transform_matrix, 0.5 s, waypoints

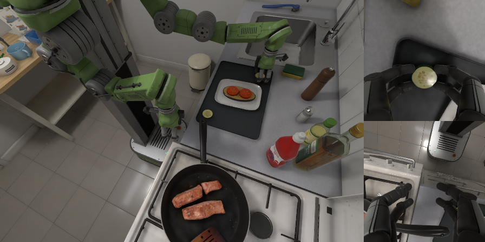R 359 -217 98, 0 0 -100, -25 97 0, 49, tips 18 -33 146, 18 33 146, -18 33 146, -18 -33 146. L 633 275 2, 0 0 -100, 31 -95 0, 33, tips 19 24 131, 18 -25 131, -18 -25 131, -18 25 131. Base. Camera 561 -468 681, -27 44 -86, 92 39 -9
right matrix: -0.969 -0.246 -0.002 0.359 -0.246 0.969 0.001 -0.217 0.001 0.001 -1.000 0.098; gripper: 0.049; thumb: 0.018 -0.033 0.146; index: 0.018 0.033 0.146; middle: -0.018 0.033 0.146; ring: -0.018 -0.033 0.146
left matrix: 0.951 0.309 0.004 0.633 0.309 -0.951 -0.003 0.275 0.003 0.004 -1.000 0.002; gripper: 0.033; thumb: 0.019 0.024 0.131; index: 0.018 -0.025 0.131; middle: -0.018 -0.025 0.131; ring: -0.018 0.025 0.131
base: 0.000 0.000 0.000

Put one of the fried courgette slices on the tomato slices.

right matrix: -0.969 -0.246 -0.002 0.359 -0.246 0.969 0.001 -0.217 0.002 0.002 -1.000 0.098; gripper: 0.050; thumb: 0.018 -0.033 0.147
left matrix: 0.951 0.309 0.001 0.633 0.309 -0.951 -0.005 0.275 -0.001 0.005 -1.000 0.008; thumb: 0.019 0.024 0.130; index: 0.018 -0.025 0.130; middle: -0.018 -0.025 0.130; ring: -0.018 0.025 0.130
